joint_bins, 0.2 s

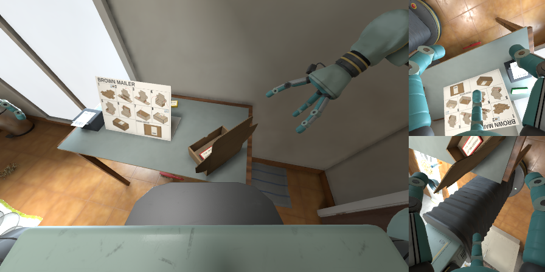R joints 104 67 -91 104 -84 102 -49, 418 -271 363, -10 53 -84, -58 -72 -39, 142, tips 0 -82 147, 71 41 147, -71 41 147. L joints 127 84 -109 80 -144 140 25, 361 629 351, 0 0 -100, 12 99 0, 103, tips 0 60 147, 51 -30 147, -51 -29 147. Torso joints 462. Base. Head 0 54. Camera 98 1 668, 59 0 -81, 0 -100 0

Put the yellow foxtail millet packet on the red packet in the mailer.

128 128 128 128 128 128 128 255 128 128 128 128 128 128 128 128 128 128 128 128 128 128 128 128 186 128 128 128 128 128 128 128 128 128 128 128 129 127 128 128
